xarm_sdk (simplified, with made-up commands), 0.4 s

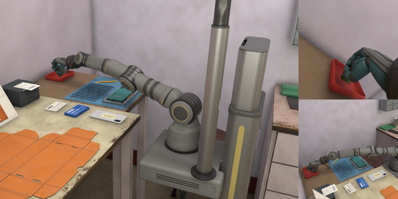R 793 -187 42, 54 -13 -83, 80 -22 55, 0, tips 14 30 91, 15 48 92, 6 37 57. Base. Camera -214 1134 581, 32 -86 -39, -93 -36 3
arm.set_servo_cartesian([793.2, -187.3, 42.5, 146.6, -0.8, 75.1])
arm.set_gripper_position(0)
arm.move_thumb(14.3, 30.5, 90.7)
arm.move_index(15.3, 47.9, 91.7)
arm.move_middle(5.5, 36.7, 57.0)
base.move(0.0, 0.0, 0.0)

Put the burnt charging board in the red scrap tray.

arm.set_servo_cartesian([798.1, -187.8, 25.7, 145.9, -1.7, 73.6])
arm.move_thumb(14.6, 33.2, 89.5)
arm.move_index(15.3, 45.9, 91.7)
arm.move_middle(5.5, 36.7, 56.9)
base.move(0.1, -0.2, 0.0)
